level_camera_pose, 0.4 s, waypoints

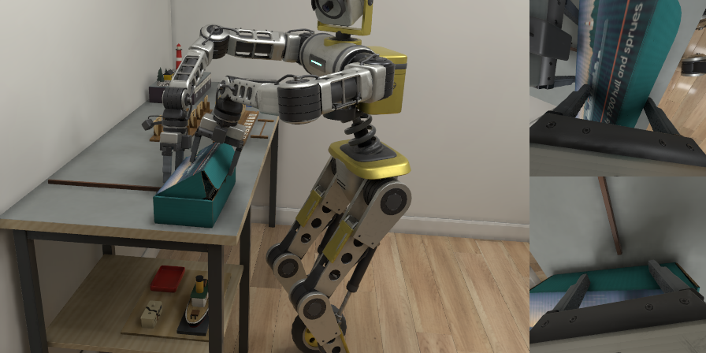R -237 574 1481, -4 98 -21, 13 21 97, 104. L -124 518 1424, -27 96 3, 95 28 -12, 95. Base. Camera 1405, 1 36 93, 100 -3 0
R441644620496598479513521597104 L469629606473596503595528488095 B500500500

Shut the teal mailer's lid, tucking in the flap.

R442644619498598479511521597104 L467625606464593504593536489094
